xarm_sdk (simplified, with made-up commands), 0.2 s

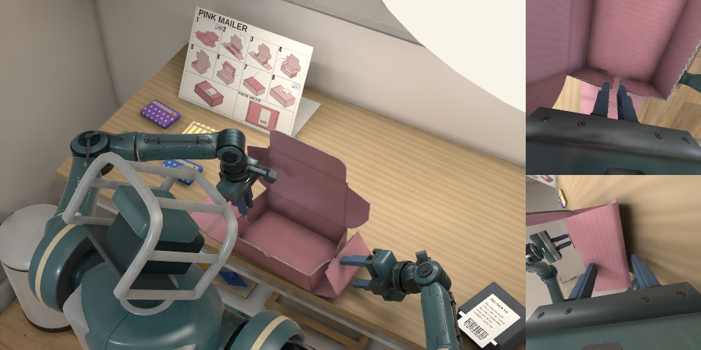R 459 -177 817, 2 87 -50, -2 -50 -87, 59. L 492 124 831, 6 -7 -100, -100 3 -7, 14. Base. Camera -535 -647 2340, 55 39 -74, 53 -85 -5
right.set_servo_cartesian([458.6, -176.6, 817.1, -120.0, 0.3, -1.8])
right.set_gripper_position(454)
left.set_servo_cartesian([491.8, 124.3, 831.2, -176.2, -3.9, -92.2])
left.set_gripper_position(111)
base.move(0.0, 0.0, 0.0)

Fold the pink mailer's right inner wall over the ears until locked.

right.set_servo_cartesian([460.6, -144.1, 829.7, -124.8, 0.4, -1.5])
right.set_gripper_position(414)
left.set_servo_cartesian([491.5, 124.7, 824.2, -176.7, -3.8, -92.2])
left.set_gripper_position(119)
base.move(0.1, 0.0, 0.0)
